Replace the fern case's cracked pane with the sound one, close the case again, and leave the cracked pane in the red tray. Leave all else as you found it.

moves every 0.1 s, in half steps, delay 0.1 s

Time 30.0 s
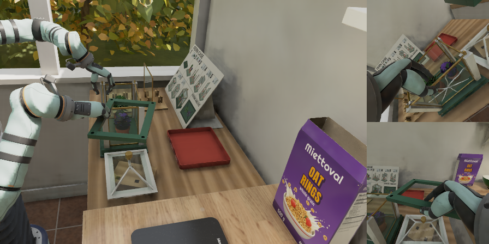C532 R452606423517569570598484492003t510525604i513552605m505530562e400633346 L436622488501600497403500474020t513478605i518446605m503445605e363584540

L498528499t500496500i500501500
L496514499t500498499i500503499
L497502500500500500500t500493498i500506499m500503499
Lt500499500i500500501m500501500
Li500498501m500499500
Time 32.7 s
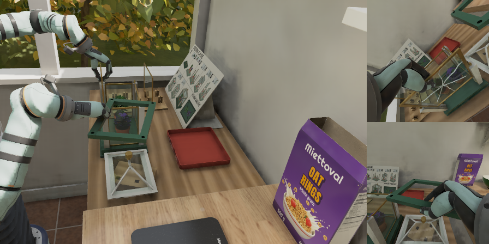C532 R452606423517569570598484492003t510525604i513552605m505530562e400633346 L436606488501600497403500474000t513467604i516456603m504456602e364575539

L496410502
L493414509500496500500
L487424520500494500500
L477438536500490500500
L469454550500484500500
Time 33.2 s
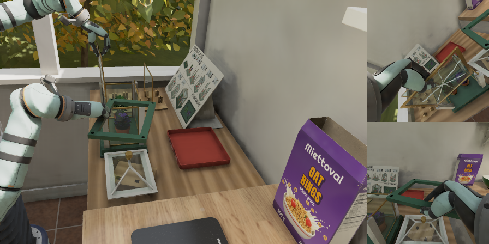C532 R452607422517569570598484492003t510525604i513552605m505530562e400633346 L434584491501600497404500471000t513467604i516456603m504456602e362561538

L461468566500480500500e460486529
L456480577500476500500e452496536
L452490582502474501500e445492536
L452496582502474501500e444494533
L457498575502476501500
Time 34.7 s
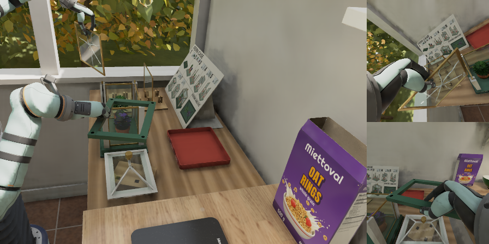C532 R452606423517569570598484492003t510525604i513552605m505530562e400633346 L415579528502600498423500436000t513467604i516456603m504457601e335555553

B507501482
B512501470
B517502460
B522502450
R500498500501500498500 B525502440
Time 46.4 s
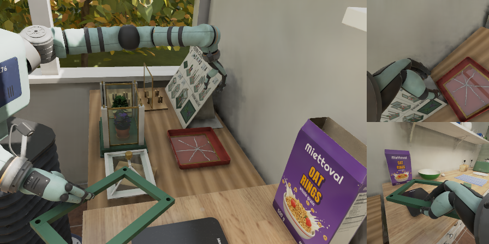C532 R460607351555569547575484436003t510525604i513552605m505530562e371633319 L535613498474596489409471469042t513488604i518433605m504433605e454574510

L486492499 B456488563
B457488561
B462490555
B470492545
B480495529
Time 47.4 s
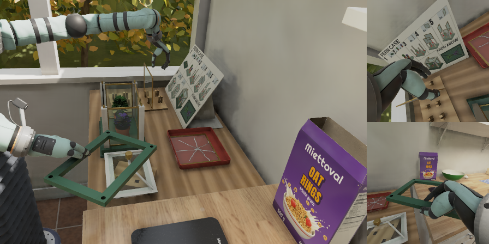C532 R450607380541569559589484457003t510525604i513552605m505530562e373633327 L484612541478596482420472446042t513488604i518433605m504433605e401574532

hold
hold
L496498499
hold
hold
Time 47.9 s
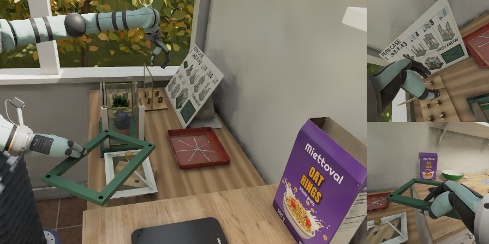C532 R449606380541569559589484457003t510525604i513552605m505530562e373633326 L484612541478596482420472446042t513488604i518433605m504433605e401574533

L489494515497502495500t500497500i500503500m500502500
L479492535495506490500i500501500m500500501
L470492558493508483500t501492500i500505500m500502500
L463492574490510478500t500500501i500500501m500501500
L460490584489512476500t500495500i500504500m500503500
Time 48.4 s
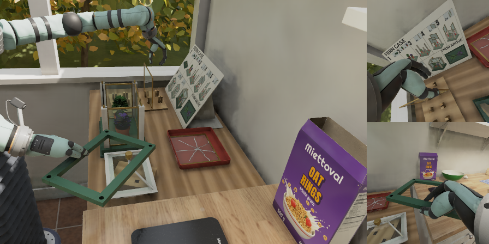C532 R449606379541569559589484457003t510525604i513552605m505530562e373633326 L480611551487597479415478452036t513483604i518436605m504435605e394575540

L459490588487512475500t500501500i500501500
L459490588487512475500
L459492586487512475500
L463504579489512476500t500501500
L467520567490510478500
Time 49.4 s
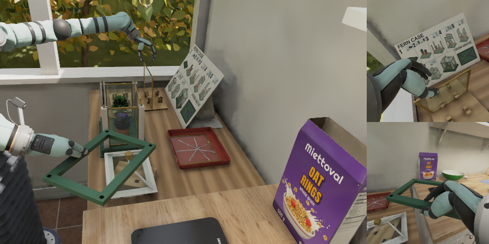C532 R449606380541569559589484457003t510525604i513552605m505530562e373633326 L468621580513592463405501469034t513484604i518438605m504437605e375586555

hold
hold
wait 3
L499494498
hold
hold
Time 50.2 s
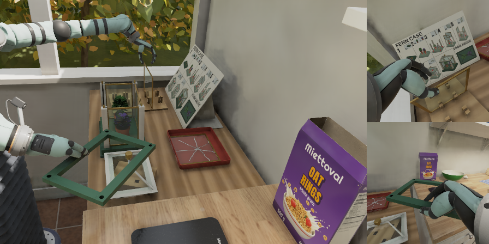C532 R449606380541569559589484457003t510525604i513552605m505530562e373633326 L468623579513592463405501469034t513484604i518438605m504437605e375587555

hold
L499512491t500495500i500506500m500506500
L501528484500498500500t500489500i500511500m500511500
L503536482t500496500i500502500m500501500
L503538482i500501500m500501500
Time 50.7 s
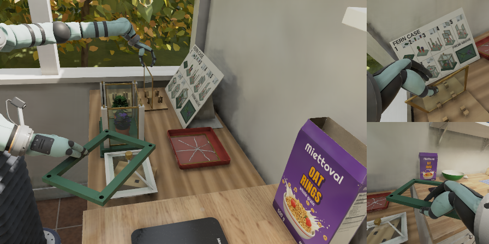C532 R449606380541569559589484457003t510525604i513552605m505530562e373633326 L469627577513592463405501468021t513478605i518444606m504444606e375589555

L503534482t500497500i500503500m500504500e503512497
L503526484m500505500
L499512491i500505500m500505500
Lt500496499i500504499m500502499
Lt501490497i499507498m500504498
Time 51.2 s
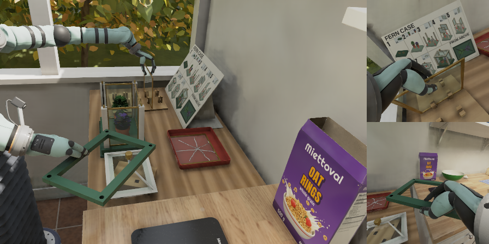C532 R449606380541569559589484457003t510525604i513552605m505530562e373633326 L470635574513592463405501468014t513474605i518448606m504447606e374592555

Lt500499500i499500500m500501500
L499496498t500498501i500504500m500504501
Lt500495500i500506498m500506498
Lt501492499m500508497
Li500507497m500508496
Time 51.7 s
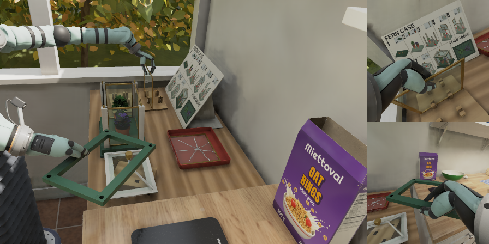C532 R449606380541569559589484457003t510525604i513552605m505530562e373633326 L470635574513592463405501468002t513469604i517454604m504453604e374592555

Lt501490497i500507497m500507496
Lt501489497i500507497m500508496
Li500507497m501507496
Li499508497m501507496
hold
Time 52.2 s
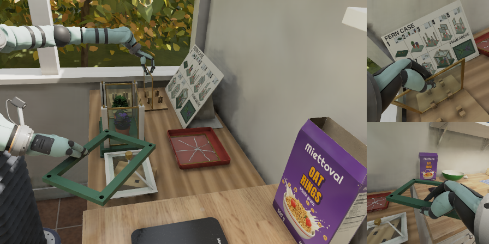C532 R449606380541569559589484457003t510525604i513552605m505530562e373633326 L470635574513592463405501468000t513468605i518456603m504456603e374592555

Li498508496m500507495
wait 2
L496490499
L496482499
L497472497
L497464497
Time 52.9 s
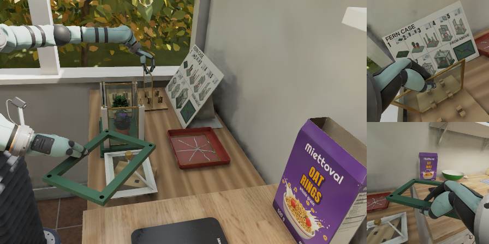C532 R449606380541569559589484457003t510525604i513552605m505530562e373633326 L470634575513592463405501468000t513469605i516457603m503457602e374592555

L495452494
L494442494
L491432489
L488422484
L484414478
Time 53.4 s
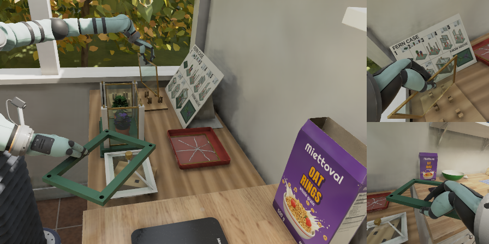C532 R449606380541569559589484457003t510525604i513552605m505530562e373633326 L469619573514592463405501468000t514469605i516457603m504458601e372586557

L479408473500502500500
L476400470i501505498m500501500
L475398465500502500500i501506498m500502501
L473402458m501503500
L473410452i500507497m501505499
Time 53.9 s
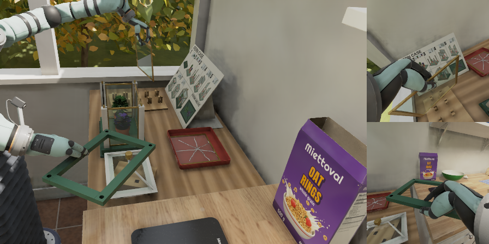C532 R449606380541569559589484457003t510525604i513552605m505530562e373633326 L464594565513592464405501469000t514469605i518456604m503458602e366574559

L471424443500502500500i499508496m501506497
L468440434m500507495
L467456423498504501500
L467470415
L467484408
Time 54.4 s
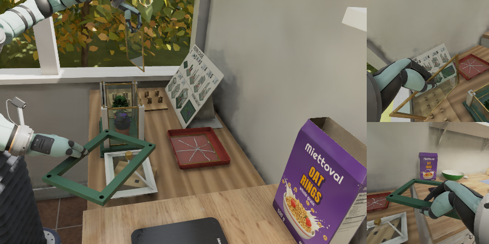C532 R449606380541569559589484457003t510525604i513552605m505530562e373633326 L456578547513592463405501470000t515470605i518457603m505459602e359565560

L468492407500502500500
L468496407500504500500
L466498404
L466498404
L468496407498502501500
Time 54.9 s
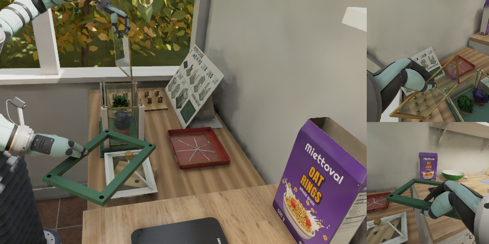C532 R449606380541569559589484457003t510525604i513552605m505530562e373633326 L447578522512592464404501471000t515470605i518457603m505459601e354561561

L468496407498504501500
L468498407
L470498413e534500492
L473496425500502500500
L477496439
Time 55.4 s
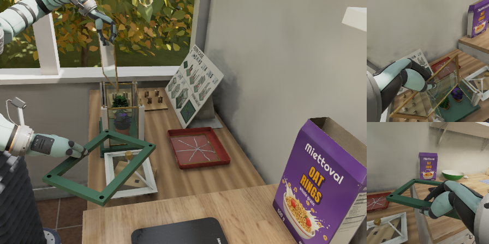C532 R449606380541569559589484457003t510525604i513552605m505530562e373633326 L439578497511592463404501473000t515470605i518457603m505459601e361561559

L483496453498502499500
L488496471
L491496483
L494496492
hold
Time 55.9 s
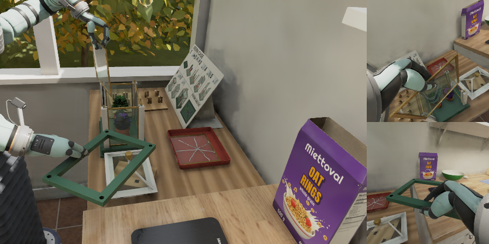C532 R449606380541569559589484457003t510525604i513552605m505530562e373633326 L436578488511592463404501473000t515470605i518457603m505459601e367561557

hold
hold
hold
hold
L498496501
hold
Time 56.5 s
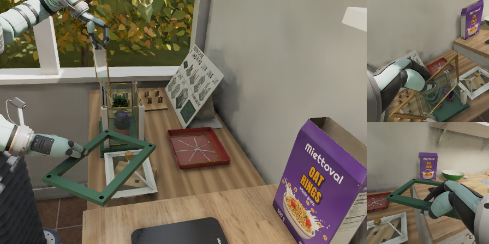C532 R449606380541569559589484457003t510525604i513552605m505530562e373633326 L436578488511592462404501474000t515470605i518457603m505459601e367561557

L496496501
hold
hold
L498498499502504501500
L498500499502508501500
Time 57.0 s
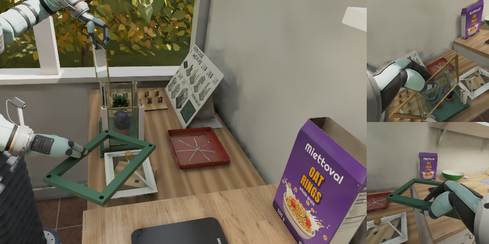C532 R449606380541569559589484457003t510525604i513552605m505530562e373633326 L435578488511592462404501474000t515470605i518457603m505459601e367561557

L499502502500512500500
L499504502499516502500
L499508502501520502500
L498512499503520503500
L498512499501518502500
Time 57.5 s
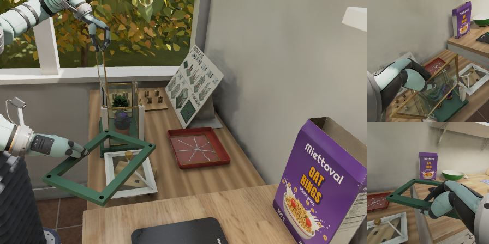C532 R449606380541569559589484457003t510525604i513552605m505530562e373633326 L436581488505593462401500487000t515470605i518457603m505459601e366563558

L500510500499514502500
L498508501502510501500
L496508501502506501500
L496504499
L498500499
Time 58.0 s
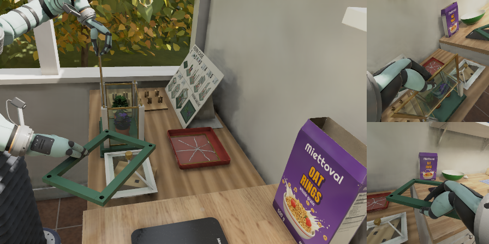C532 R449606380541569559589484457003t510525604i513552605m505530562e373633326 L436585489498593464400498499000t515470605i518457603m505459601e365565558

L498498499
hold
hold
L496496499
hold
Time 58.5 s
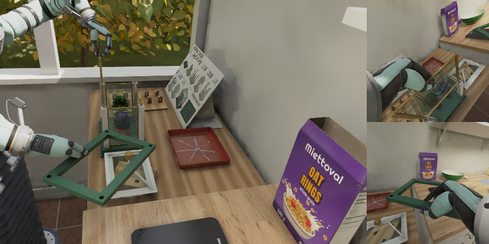C532 R449606380541569559589484457003t510525604i513552605m505530562e373633326 L436585489498593464400498499000t515470605i518457603m505459601e366565558

hold
hold
L496498501
hold
L496500499
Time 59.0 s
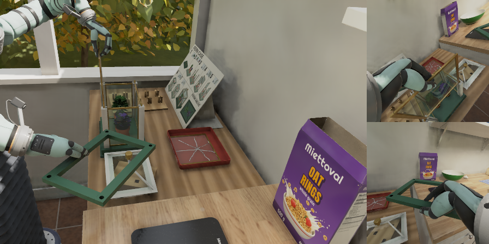C532 R449606380541569559589484457003t510525604i513552605m505530562e373633326 L436585489498593464400498499000t515470605i518457603m505459601e365565558

L498504499
L498506499
L496506499
L496506499
L498504499
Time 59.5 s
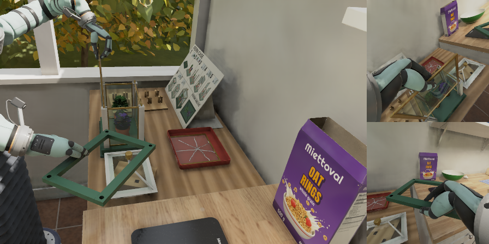C532 R449606380541569559589484457003t510525604i513552605m505530562e373633326 L436588488498593464400498499000t515470605i518457603m505459601e365566559

L498502501
hold
hold
hold
L499506498i499506498m499501499
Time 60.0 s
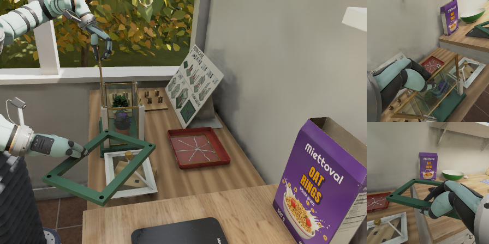C532 R449606380541569559589484457003t510525604i513552605m505530562e373633326 L436589489498593463400498499000t515470605i518457603m505459601e365566559

L501516496501500502500i499509496m499502498
L501522496503498503500i499510495m499502497
L501526496501498502500i500511494m499504496
L501538496501500502500i500511494
L499550498m500505498
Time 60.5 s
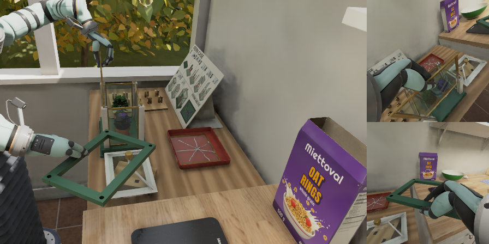C532 R449606380541569559589484457003t510525604i513552605m505530562e373633326 L437596488497593465400495498000t515470605i518457603m504459600e366568559

L498558499
L498564499
L496568499
L496566499i498508496m499499502
L498562499i498507497m499498502
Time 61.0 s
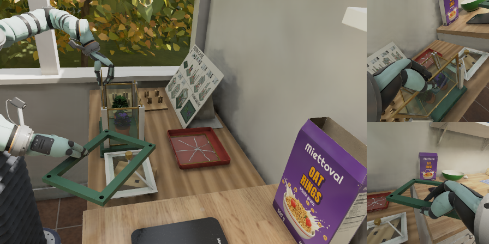C532 R449606380541569559589484457003t510525604i513552605m505530562e373633326 L437614488496594465400495498000t515470606i519458603m504460600e366575559

L498558499i498506497m499497502
L496542501i499506497m499498501
L496526499t500488496i499506497m500500499
L498518499m501502498
L498512499
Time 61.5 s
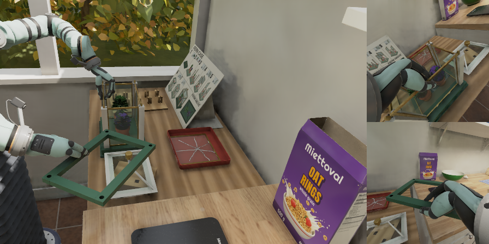C532 R449606380541569559589484457003t510525604i513552605m505530562e373633326 L437628488496594465400495498000t515469605i517456604m503458602e366583560

L498504499
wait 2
Lt500492498i500505498m500501500
Lt500497499i500502499
L498494501t500501500i500499500m500499500
Lt500501500i500499500
L498494499t500502500i500498500m500498500
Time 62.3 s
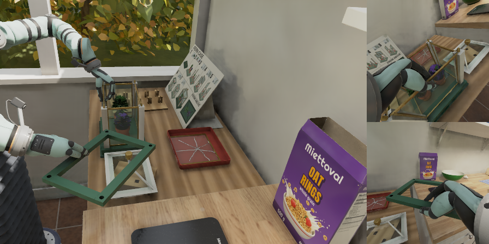C532 R449606380541569559589484457003t510525604i513552605m505530562e373633326 L437629488496594465400495498002t515470605i517455604m504457602e366584560

R498496501 L498490501t500502500i500498500m500497500
R495496517500496500500 L498474506t500507499i500494500m500493501
R492496539500492500500 L498458512t499511499i500487501m500486502
R491496562501488498500 L498446520t499515499i500481501m500481503
R488498580501486498500 L498438533502498501500t499514500i500483502m500484503
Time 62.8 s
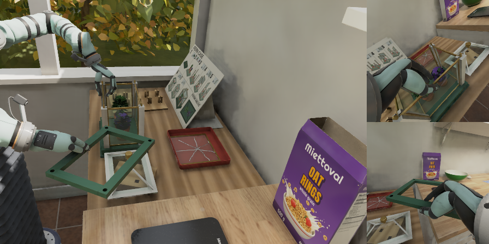C532 R449607386539569561591484461003t510525604i513552605m505530562e375633328 L437623490496594465400495498019t514478605i517446604m504447603e365580560

R488498588500484500500 L495446559504494499500t499509500i501490501m500489502
R487496590500482500500 L492458581505490497500
R485496590502482501500 L488468595507488498500m500497500
R486498588502482501500 L488474601506486500500
R488498588502482499500 L488476601506486500500
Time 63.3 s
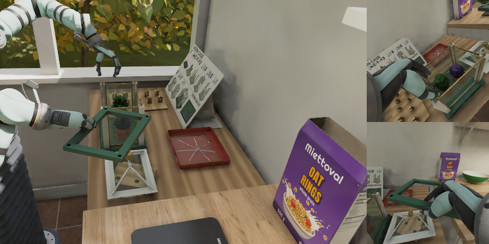C532 R445607411528569567596485475003t510525604i513552605m505530562e385634340 L436611511500595469401497490044t513489605i518433606m504433605e352565562

R488496588502484499500 L489476599509486499500
R488496588500484500500 L489476597509486499500
R488498588500482500500 L489478591507486498500
R488498588502482499500 L491482570505490497500
R488496588502482499500 L492486546504494499500
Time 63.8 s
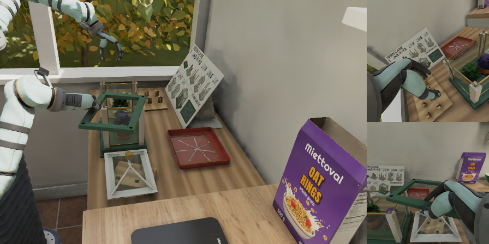C532 R443608437517569571599485491003t510525604i513552605m505530562e393633356 L434606538505597475403499477044t513489605i518433606m504432605e338550558

R488498586502482499500 L496492522504496501500
R488498586502484499500
R490496587502484501500e530468538
R488496586502482501500e541448523
R488496586502482499500e544438520
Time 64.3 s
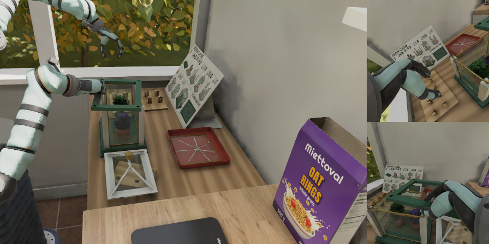C532 R439608463504568573599486508003t510525604i513552605m505530562e399628370 L433605542505597477403499474044t513489605i518433606m504432605e336548557

R489498584502484499500e537438528
R490504574502488501500e529448530
R490510562502492501500e522454525
R489514543502496499500e514468517
R492514525502498499500e504486514
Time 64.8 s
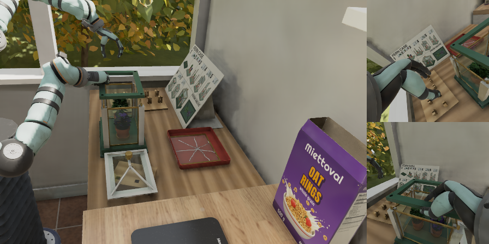C532 R436611485495568574597486519003t510525604i513552605m505530562e408613378 L434605542505597477403499474044t513489605i518433606m504432605e336548557

R495508509
hold
R499496498
hold
hold
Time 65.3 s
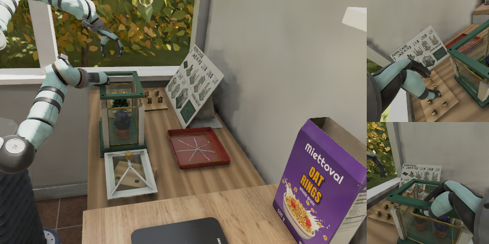C532 R436613487495567574597486520003t510525604i513552605m505530562e408612380 L433605542505597477403499474044t513489605i518433606m504432605e336548557

hold
R497496497
R497496495 L497494497
hold
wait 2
R498508499
